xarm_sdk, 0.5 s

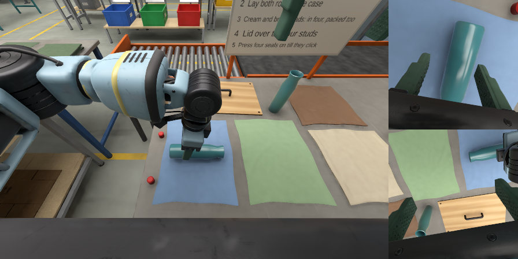R 398 -169 418, 0 0 -100, 0 100 0, 110. L 416 24 102, 1 19 -98, 100 0 1, 63. Base. Head 0 53. Camera 197 0 478, 60 0 -80, 0 -100 0
right.set_servo_cartesian([397.8, -169.1, 418.5, -179.9, 0.0, -180.0])
right.set_gripper_position(850)
left.set_servo_cartesian([416.2, 23.9, 102.0, 179.4, -11.2, 89.8])
left.set_gripper_position(486)
base.move(0.0, 0.0, 0.0)
head.move(0.1, 53.0)

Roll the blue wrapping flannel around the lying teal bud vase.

right.set_servo_cartesian([397.8, -169.1, 418.6, -179.9, -0.1, -180.0])
left.set_servo_cartesian([376.4, 66.4, 111.9, 179.9, -1.6, 89.9])
left.set_gripper_position(370)
base.move(0.1, 0.0, 0.0)
